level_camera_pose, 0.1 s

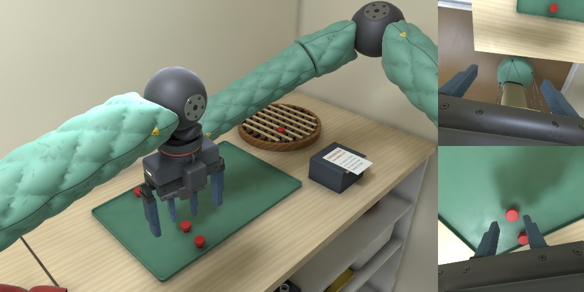R -114 704 796, 0 100 0, 92 0 40, 42. L -70 472 536, 0 100 0, 81 0 59, 110. Camera 769, -2 54 84, 100 4 0
R472676449500600500592500540042 L482618384500600500581500559110

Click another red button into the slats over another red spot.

hold
